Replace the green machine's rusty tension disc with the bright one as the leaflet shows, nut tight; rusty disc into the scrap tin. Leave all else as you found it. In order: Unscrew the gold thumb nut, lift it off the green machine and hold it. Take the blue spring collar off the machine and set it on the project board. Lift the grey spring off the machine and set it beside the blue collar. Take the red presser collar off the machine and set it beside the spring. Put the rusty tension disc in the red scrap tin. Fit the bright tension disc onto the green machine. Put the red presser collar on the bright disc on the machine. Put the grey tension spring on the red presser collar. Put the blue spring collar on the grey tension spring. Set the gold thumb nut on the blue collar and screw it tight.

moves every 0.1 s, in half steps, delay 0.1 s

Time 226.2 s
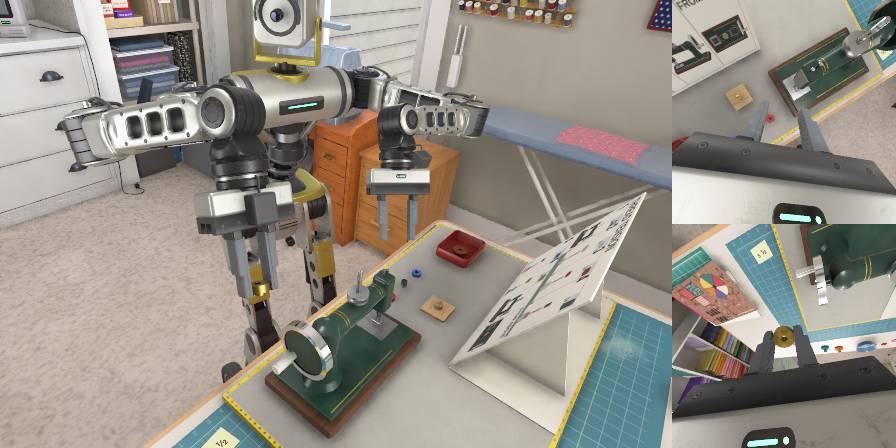C534 R480594346517589458575516564027e412568403 L535619412506587451401500487042e580582490

L507606517
L506604513
L504598512
L504576508
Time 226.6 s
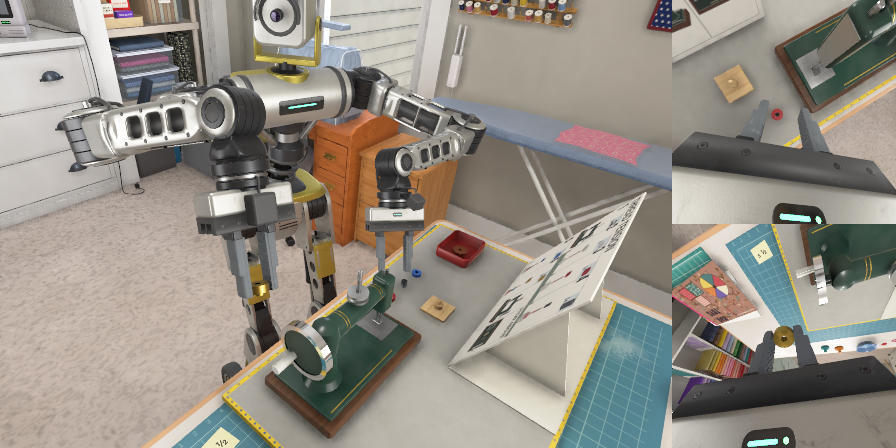C534 R480594346517589458575516564027e412568403 L537642416506587452401500487042e582594495

L502550505
L501524503
L501508503
hold
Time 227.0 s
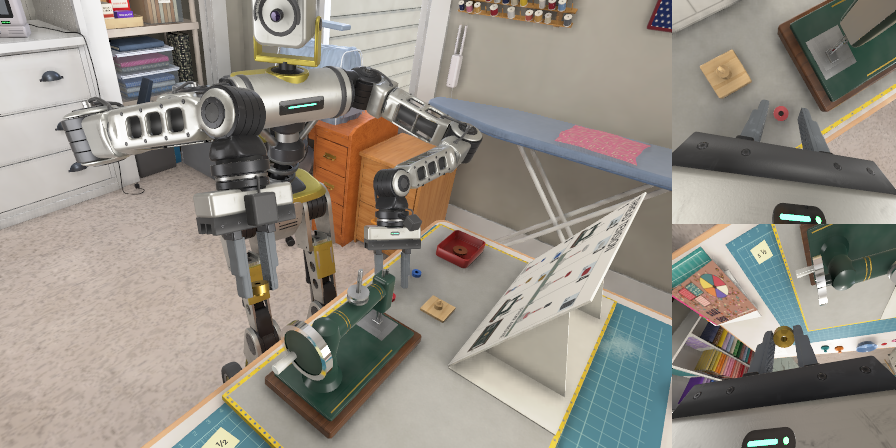C534 R480594346517589458575516564027e412568403 L538651417506587452401500487042e582600497

hold
hold
L500514500
L500528500
L500532500
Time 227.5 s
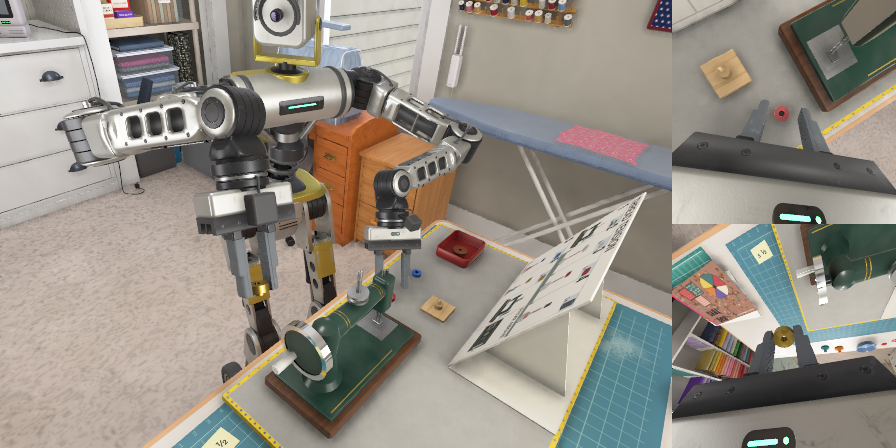C534 R480594346517589458575516564027e412568403 L538653417507587452401500487042e582601497

L500528500
L500516500
hold
hold
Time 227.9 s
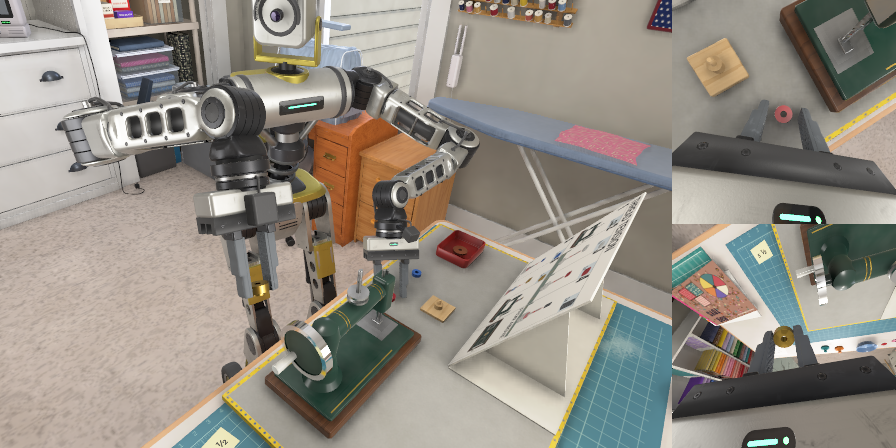C534 R480594346517589458575516564027e412568403 L538658417507587452401500487042e581604497

L502500501500498500477
hold
L500500500
hold
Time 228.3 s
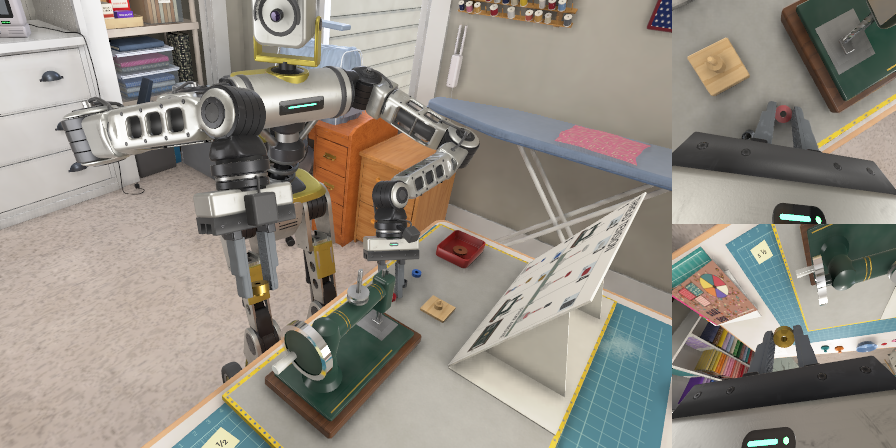C534 R480594346517589458575516564027e412568403 L538658417507587452401500486023e581604497

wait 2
L500478500e507480498
L498450499500502500500
L497422497500506500500
L494402492500508500500
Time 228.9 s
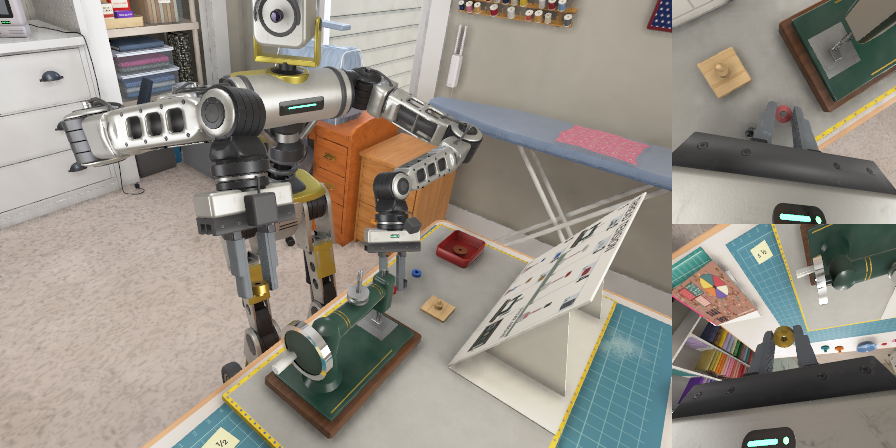C534 R480594346517589458575516564027e412568403 L538651417506587451401500487023e582600497

L493392489500510500500
L493392489500510500500
L492394487500510500500
L489394482500510500500
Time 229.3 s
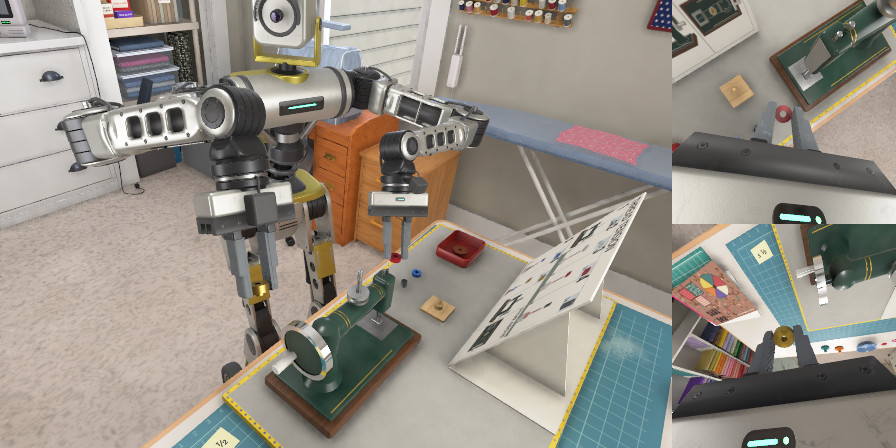C534 R480594346517589458575516564027e412568403 L536627414503587451400500495023e583589495

L483398469500510500500
L476408454500510500500
L465428435500508500500
L458450420
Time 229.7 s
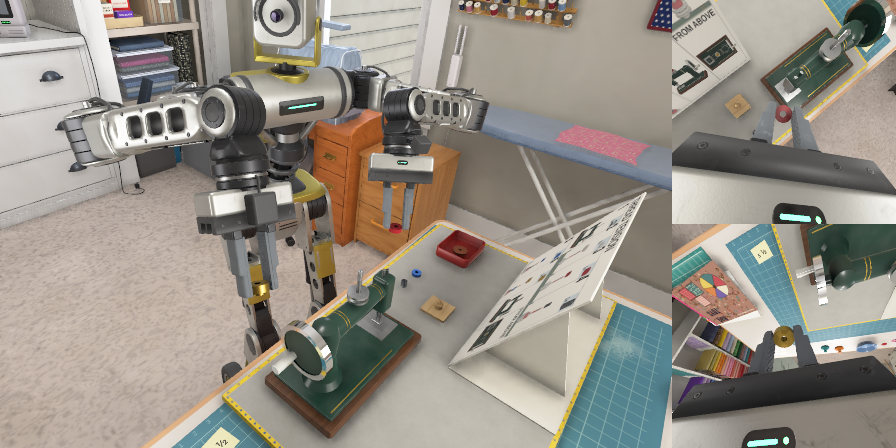C534 R480594346517589458575516564027e412568403 L532606406499587451400500502023e579578488

L453474410
L450494405
L452504405498500499500
L458508414
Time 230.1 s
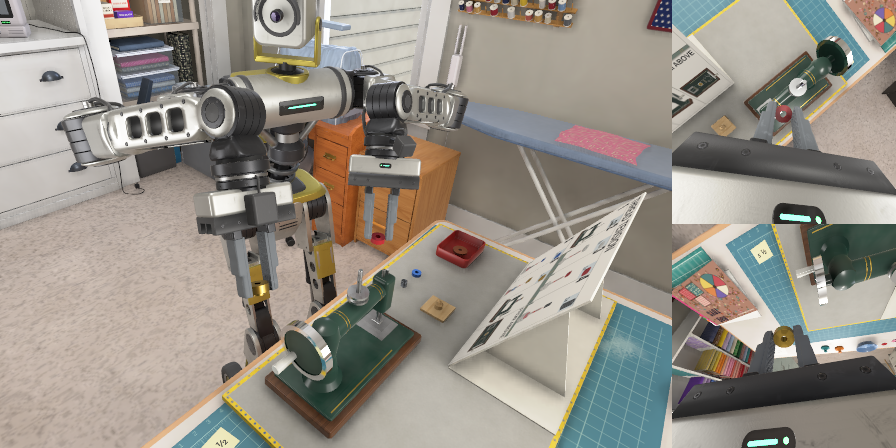C534 R480594346517589458575516564027e412568403 L521601386498588452400500504023e562572473

L472514440
L484518465
L497514484
hold
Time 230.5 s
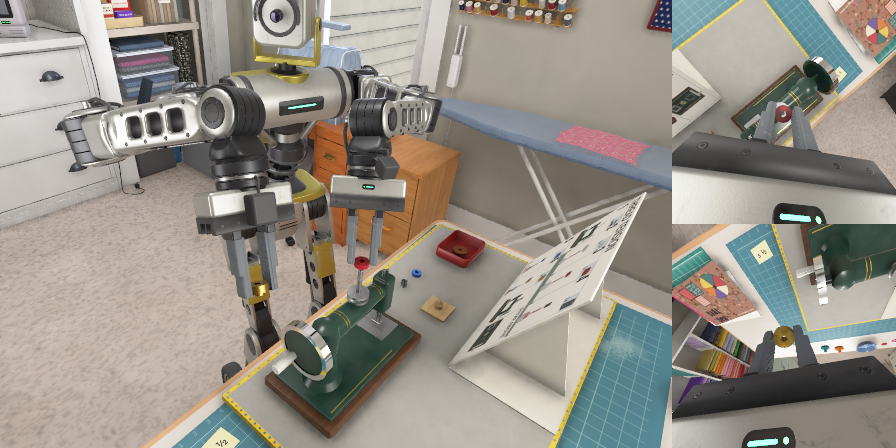C534 R480594346517589458575516564027e412568403 L515604375498587451400500504023e546572466

L500502500
hold
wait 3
L500508500
L499516502
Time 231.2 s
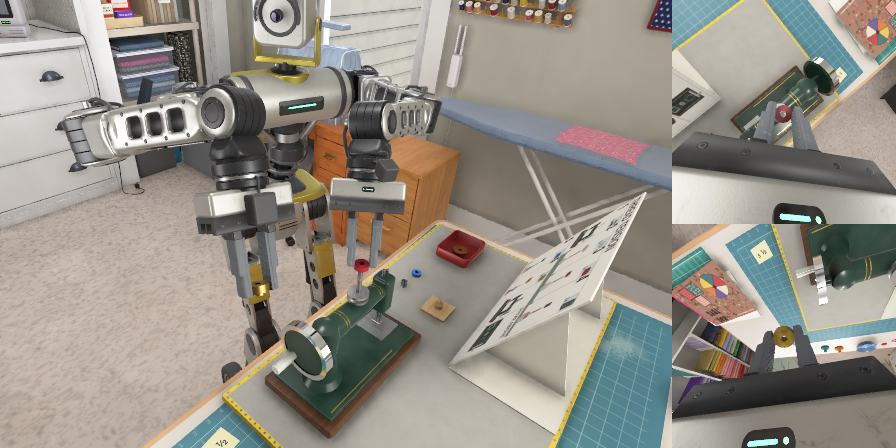C534 R480594346517589458575516564027e412568403 L515604375498587451400500503023e546572466

L501524503
L500530500
L501536498
L500540500
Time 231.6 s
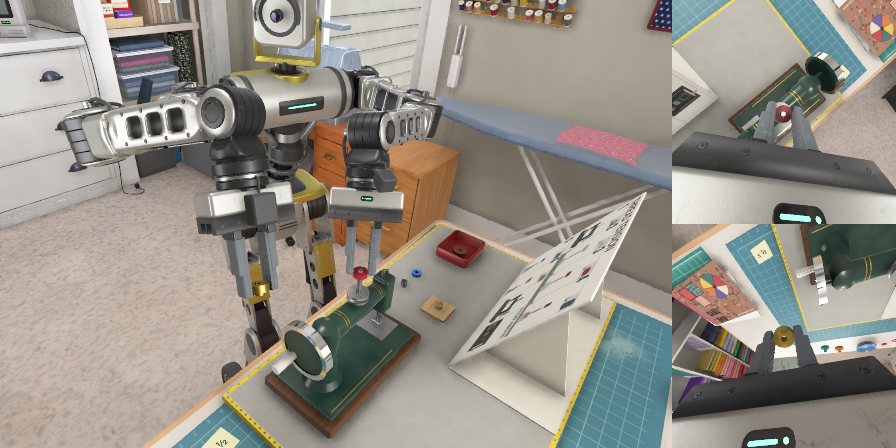C534 R480594346517589458575516564027e412568403 L515609375498587451400500504023e547575466

L500532500
L500524500
L500512500
L500504500500500500515
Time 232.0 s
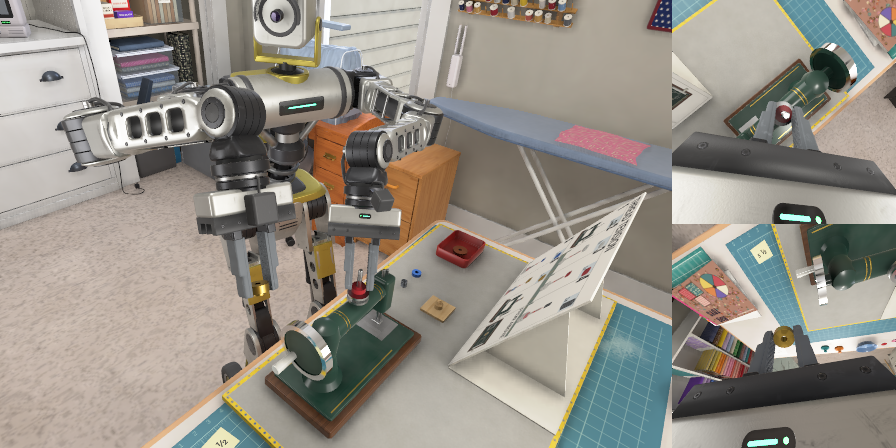C534 R480594346517589458575516564027e412568403 L515617375498587451400500503023e548579466

hold
hold
hold
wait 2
L500484500
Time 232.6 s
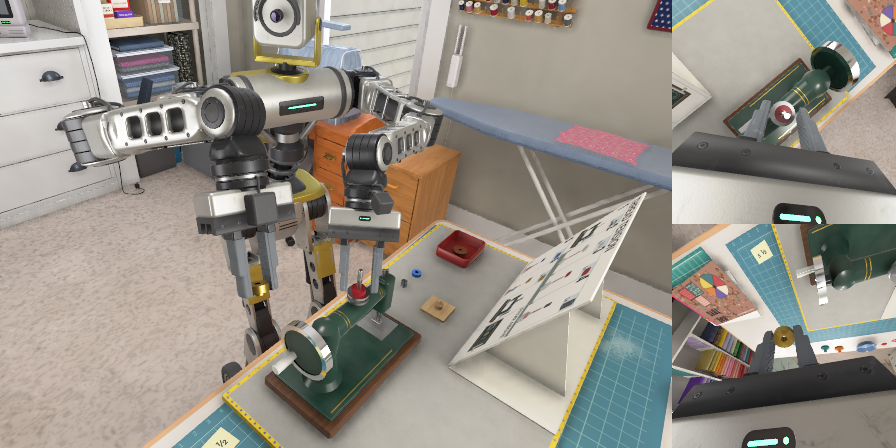C534 R480594346517589458575516564027e412568403 L515617375498587451400500503038e548579466

L500468500
L500452500
L502444505
L515446524500498500500
